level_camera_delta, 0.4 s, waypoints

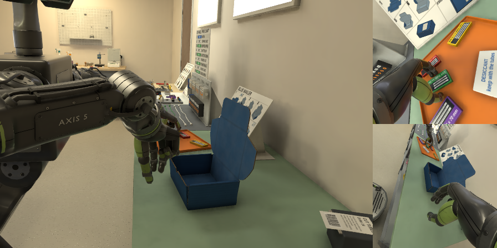R -60 265 580, 7 99 9, 25 -11 96, 30, tips 15 24 124, 23 69 125, 6 70 126, -10 40 66, -21 39 60. L -68 454 1452, 1 100 6, -95 3 -32, 52, tips 15 -13 124, 24 -80 126, 7 -80 125, -10 -41 66, -21 -39 60. Base. Camera 473, 1 26 97, 100 -4 0

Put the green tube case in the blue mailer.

R501500501t500500500i501500500m500500500r500500500l501500500 L500499501500501500487t500494500i500508500m500507500r500500500l500500500 B500500500
